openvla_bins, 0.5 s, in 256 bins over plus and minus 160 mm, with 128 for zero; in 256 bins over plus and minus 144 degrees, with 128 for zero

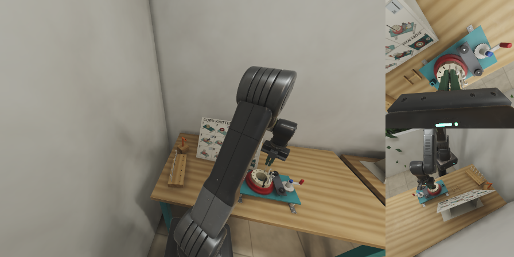R 406 185 706, 0 82 57, 75 38 -54, 4. Base. Camera 1562, 0 -82 -57

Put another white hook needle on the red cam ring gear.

128 147 141 128 128 128 0 128 128 128
